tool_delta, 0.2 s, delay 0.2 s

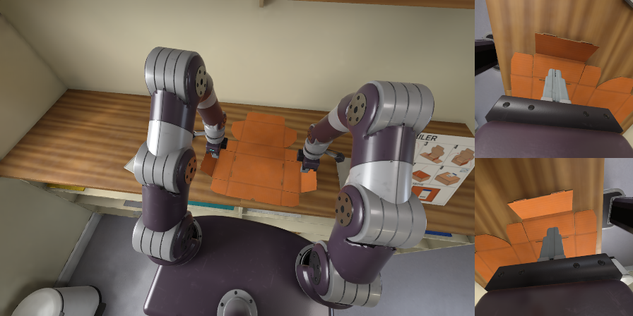R 272 669 366, 8 100 -1, -19 1 -98, 0. L -92 668 437, -8 100 3, 19 -1 98, 0. Base. Head 12 58. Camera 785, 0 85 53, 100 0 0

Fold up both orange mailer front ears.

R505572522500500500501 L504429523500500500505 B500500500
